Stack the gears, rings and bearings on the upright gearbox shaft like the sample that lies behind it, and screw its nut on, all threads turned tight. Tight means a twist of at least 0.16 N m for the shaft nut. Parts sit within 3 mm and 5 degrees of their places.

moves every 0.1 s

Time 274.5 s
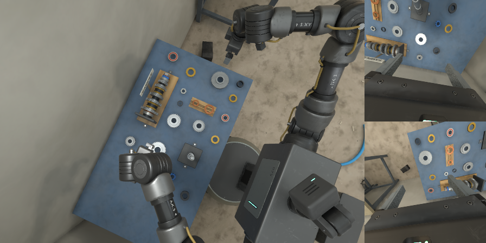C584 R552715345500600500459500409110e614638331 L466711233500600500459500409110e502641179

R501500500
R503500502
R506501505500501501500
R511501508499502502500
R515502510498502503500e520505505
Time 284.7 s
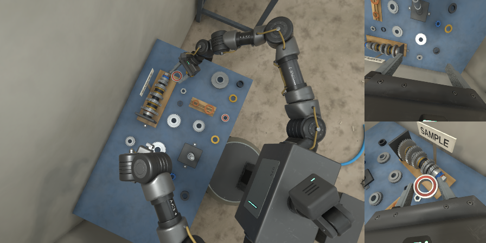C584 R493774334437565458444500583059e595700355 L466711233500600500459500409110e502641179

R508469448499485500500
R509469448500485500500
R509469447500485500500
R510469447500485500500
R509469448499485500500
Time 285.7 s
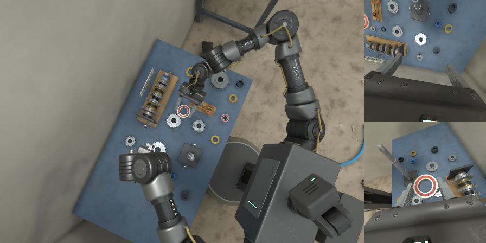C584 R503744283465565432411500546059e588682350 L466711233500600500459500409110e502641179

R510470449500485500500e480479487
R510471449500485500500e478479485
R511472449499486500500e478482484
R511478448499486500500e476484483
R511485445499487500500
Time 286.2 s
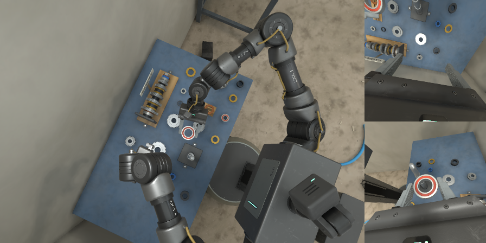C584 R508731257483564425402500522059e577673343 L466711233500600500459500409110e502641179

R510496444500488500500
R510504445500490500500
R509508452500492500500
R507508462499495500500
R505505478499497500500
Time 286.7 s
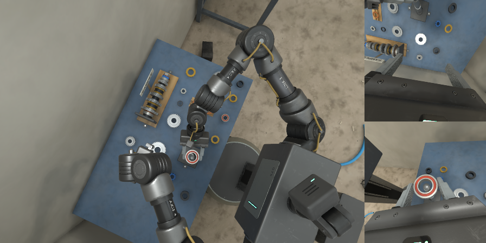C584 R512734233494564424400500508059e561672332 L466711233500600500459500409110e502641179

hold
hold
hold
hold
R499511500e497503499
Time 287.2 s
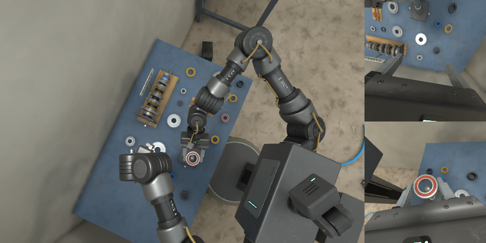C584 R512734233494564423400500508059e560673332 L466711233500600500459500409110e502641179

R499524500
R499536500
R500539501
R500542501
R500542500
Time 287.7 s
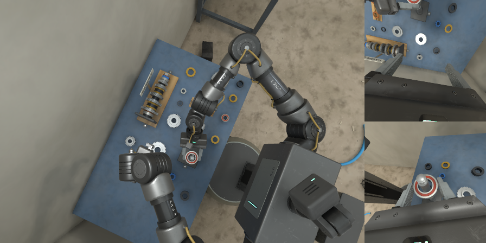C584 R512753233495564423400501508059e555682332 L466711233500600500459500409110e502641179

R501542500e490526497
R501541500e491525497
R500537500e492523497
R500531500
R501519500
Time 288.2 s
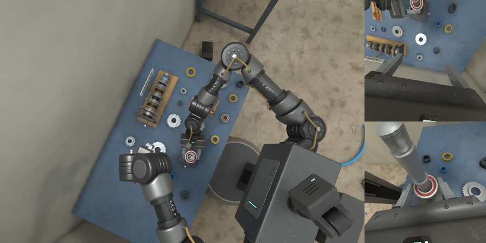C584 R512771233495564424400501508059e551695330 L466711233500600500459500409110e502641179

R501507500
hold
hold
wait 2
R500498500
hold
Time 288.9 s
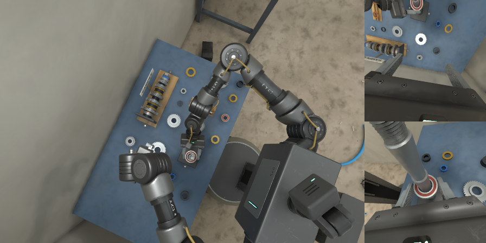C584 R512772233494564424400500508059e550696330 L466711233500600500459500409110e502641179

hold
hold
R500508500
R500515500
R501517500
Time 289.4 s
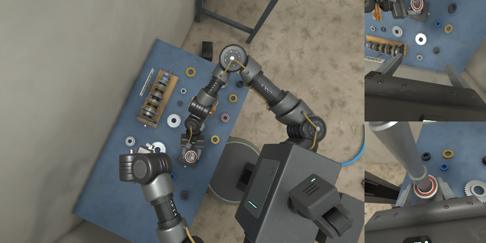C584 R512776233495564423400501507059e550698330 L466711233500600500459500409110e502641179

R500514500500500501500
R500518500
R500522500
R501527500
R500528501
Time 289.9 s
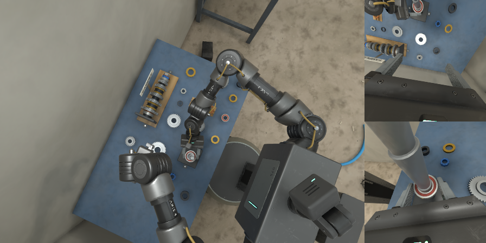C584 R512787233494564424400500507059e549706329 L466711233500600500459500409110e502641179

R500529500
R500529500
R500528500e496516494
R500523500e497513495
R500514500
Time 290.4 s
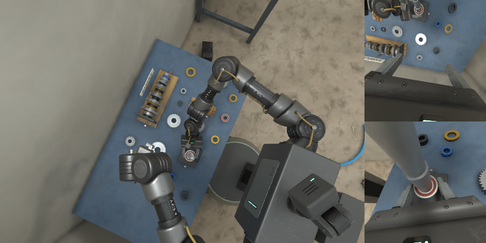C584 R512800233494564424400500507059e547716326 L466711233500600500459500409110e502641179

hold
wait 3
R500500500500500500513
hold
hold
hold
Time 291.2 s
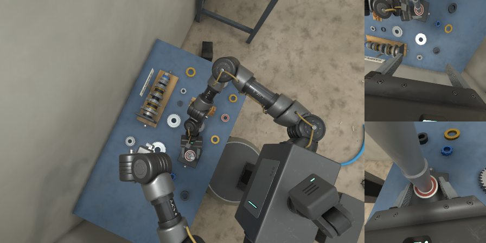C584 R512800233494564424400500507072e547717326 L466711233500600500459500409110e502641179

hold
hold
R501496507
R502491519
R503486531500501500500
R505485536500503500500
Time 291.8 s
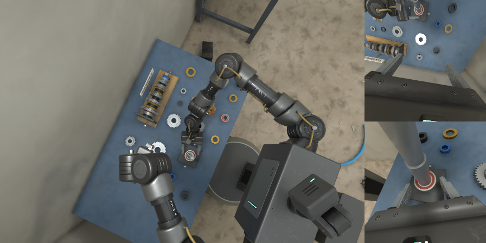C584 R512798239494564424400500508072e551714330 L466711233500600500459500409110e502641179

R510488541500509500500e539495534
R516493547500519500500e555504541
R523498552500527499500
R525499554500531500500
R527501555500532500500
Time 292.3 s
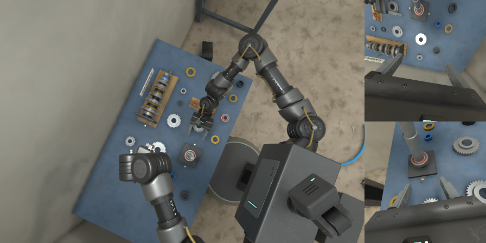C584 R521794263469565430409500541072e578714349 L466711234500600500459500409110e502641179

R527501555500532500500e585512525
R527501554500532500500e583510517
R527500556500533500500e579504510
R526500552500530500500e567499504
R523501546500526500500
